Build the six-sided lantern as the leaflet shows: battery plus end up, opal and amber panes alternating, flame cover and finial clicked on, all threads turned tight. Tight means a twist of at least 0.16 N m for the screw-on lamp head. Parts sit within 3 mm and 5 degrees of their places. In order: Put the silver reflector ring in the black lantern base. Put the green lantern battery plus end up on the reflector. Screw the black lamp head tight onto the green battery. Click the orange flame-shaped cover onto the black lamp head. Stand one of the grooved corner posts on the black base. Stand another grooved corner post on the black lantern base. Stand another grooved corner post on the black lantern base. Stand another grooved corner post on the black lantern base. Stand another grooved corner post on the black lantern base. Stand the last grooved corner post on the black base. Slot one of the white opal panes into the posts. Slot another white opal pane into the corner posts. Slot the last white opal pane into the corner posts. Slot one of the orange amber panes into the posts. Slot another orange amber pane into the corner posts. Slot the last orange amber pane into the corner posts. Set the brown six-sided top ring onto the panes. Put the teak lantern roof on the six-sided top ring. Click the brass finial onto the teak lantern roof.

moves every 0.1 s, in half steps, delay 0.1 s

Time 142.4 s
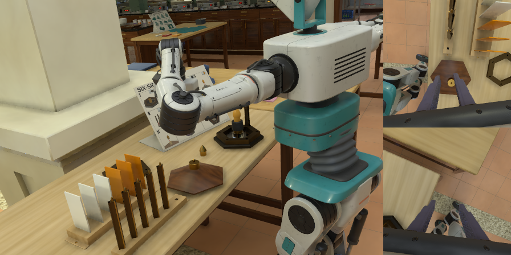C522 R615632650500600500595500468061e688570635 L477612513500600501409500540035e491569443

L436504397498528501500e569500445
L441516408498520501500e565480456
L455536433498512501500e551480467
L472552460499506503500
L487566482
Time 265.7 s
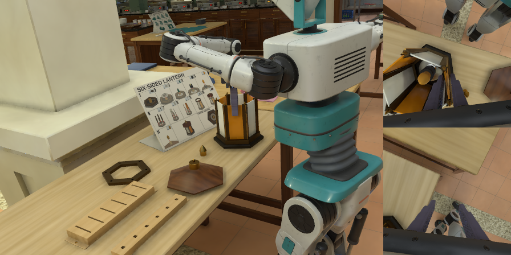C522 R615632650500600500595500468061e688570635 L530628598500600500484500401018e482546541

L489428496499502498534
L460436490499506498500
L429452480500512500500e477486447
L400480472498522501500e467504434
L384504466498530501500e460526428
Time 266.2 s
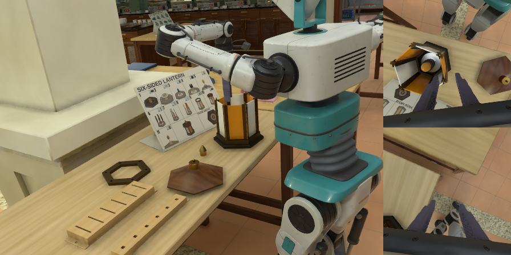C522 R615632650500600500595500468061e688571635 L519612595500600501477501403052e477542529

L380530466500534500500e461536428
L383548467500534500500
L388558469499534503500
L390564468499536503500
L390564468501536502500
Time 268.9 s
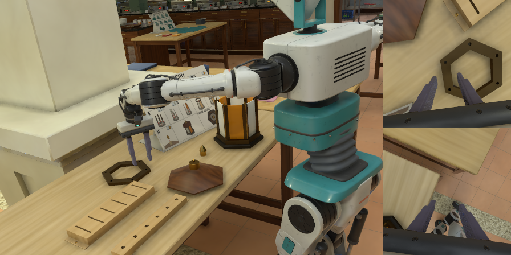C522 R615632650500600500595500468061e688571635 L434662571500600500411500454052e466574507

L500526500500500500500
L500514500
L500504500
hold
L499500498500500500463
Le500492500
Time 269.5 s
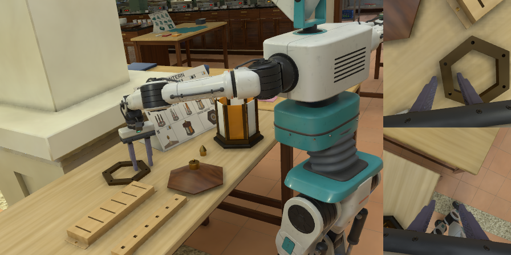C522 R615632650500600500595500468061e688571635 L434667572500600500411500454052e467576508

hold
hold
hold
hold
hold
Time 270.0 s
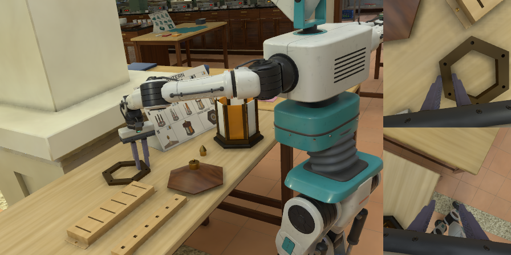C522 R615632650500600500595500468061e688571635 L434667571500600500411500454026e466575508

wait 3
L503480501
L511458504
L532432516
L560418529
L582416539499504503500
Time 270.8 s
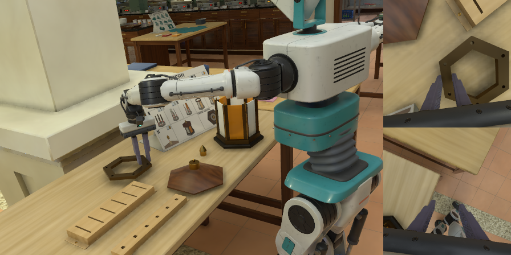C522 R615632650501600500595499468061e688571635 L437659573501600500411501454026e466571506

L597424541e502458510
L603430544500504500500
L605432544499504498500
L605432545499504498500
L605432545500504500500e511466548
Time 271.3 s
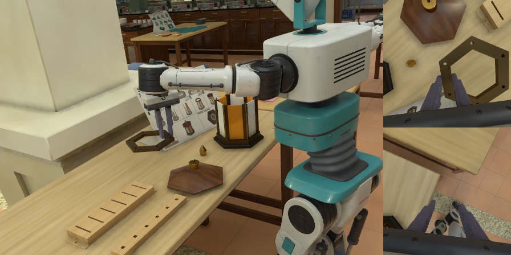C522 R615632650501600500595499468061e688571635 L466637585500600500410500457026e467560511

L605434545500504500500e516460552
L605434544500504500500e520460557
L605436544498506501500e525464561
L605438545e532462567
L608442546500504500500e538464571
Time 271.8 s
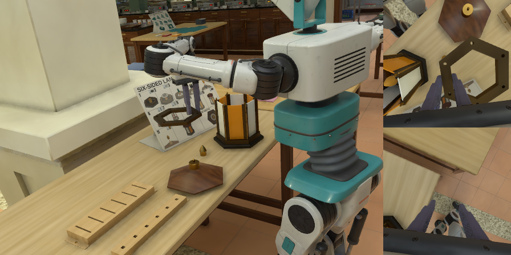C522 R615632650501600500595499468061e688571635 L495620597500600499408500460026e473550527

L611448547500504500500e545466572
L612460549500504500500e552472577
L613468553501504502500e559478578
L616478554501504502500e569482580
L616488554500504500500e576486577
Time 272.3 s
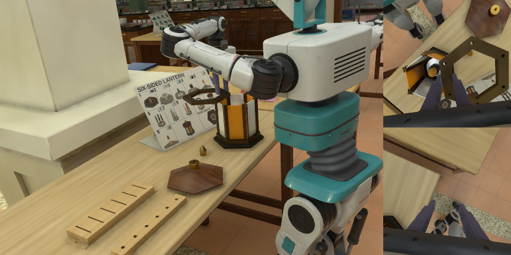C522 R615632650501600500595499468061e688571635 L525609610501600499407500463026e489543548

L605504550e574496569
L589518544503502501500e564506556
L558528528e542512538
L527528514
L507520506
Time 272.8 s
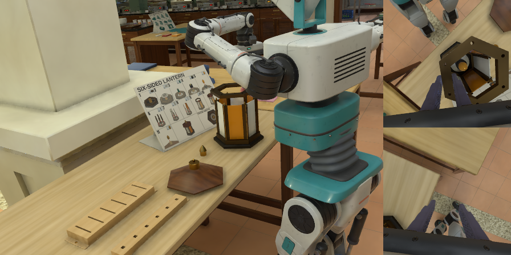C522 R615632650500600500595500468061e688571635 L549613621501600500407501464026e503545561

L502508499
L499502498
L497498499499500503500
hold
L500498500
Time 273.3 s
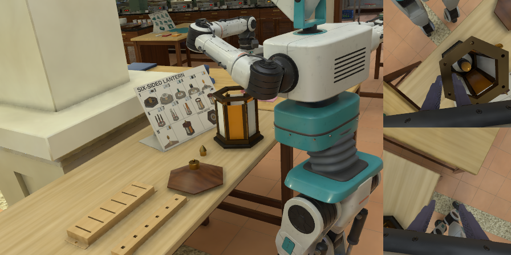C522 R615632650500600500595500468061e688571635 L549615622501600500407501464026e503546562

L500498500499500503500
L499502498497500504500
L499506498
L499508498499500503500
L499508498
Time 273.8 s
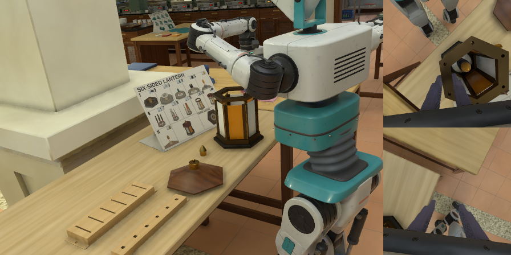C522 R615632650500600500595500468061e688571635 L549616622500600499407500464026e503546562

L497506499
L500506500499500503500
L500506500
L500506500
L500506500
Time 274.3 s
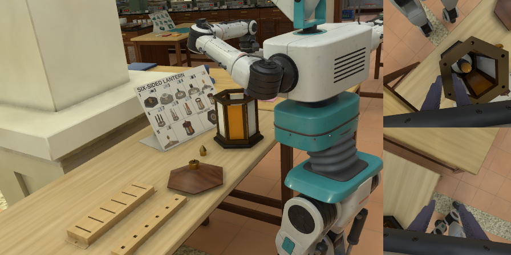C522 R615632650500600500595500468061e688571635 L549619621499600499407499465026e503548563

L500506500
L499504498
hold
hold
L500498500
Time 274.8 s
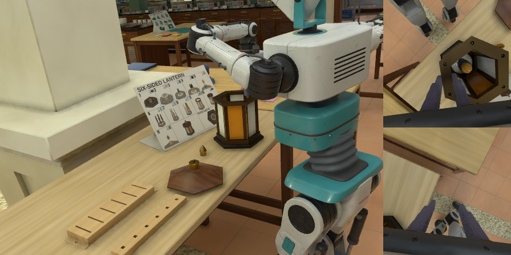C522 R615632650500600500595500468061e688571635 L549620621499600499406499465026e503548563

hold
L500502500500500500515
hold
hold
hold
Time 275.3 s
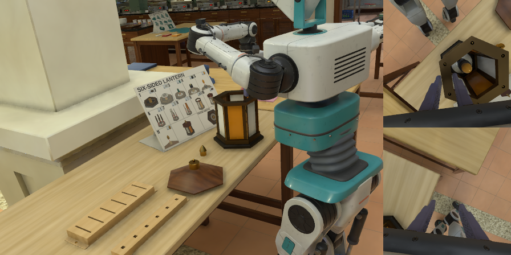C522 R615632650500600500595500468061e688571635 L549620622499600500407499465041e503548563

hold
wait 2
L500480500
L497460495500500500523
L484452476
L467456454e461468459
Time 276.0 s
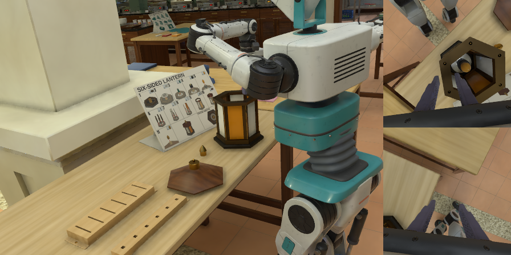C522 R615632650500600500595500468061e688571635 L548615620499600499406499465041e501545561

L447468425e436472435
L432482404e420484414
L424498394e416498402
L423508393e422506395
L423520393e431516391
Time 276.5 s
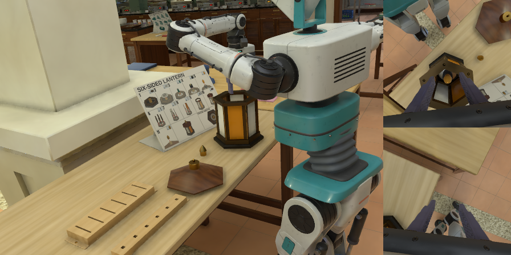C522 R615632650500600500595500468061e688570635 L532609598499600501407500464064e481542537

L424528394e439524385
L423536397e449532383
L422544400e458542378
L422550400e471546372
L423550402e484548368
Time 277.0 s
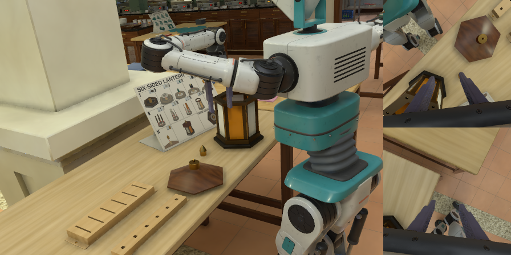C522 R615632650500600500595500468061e688570635 L513617572500600501407500464064e469549511

L424552403e499548366
L426554404
L431560411
L438564421498500501500
L457558447
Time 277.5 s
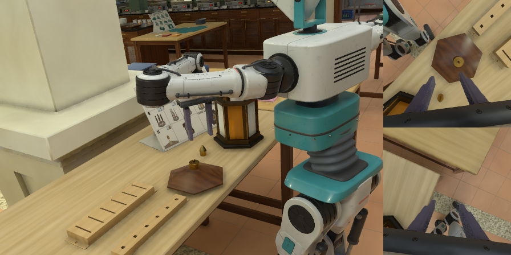C522 R615632650500600500595500468061e688571635 L491634545500600500407500464064e472565469

L478548473
L492528493
hold
L498500501
hold
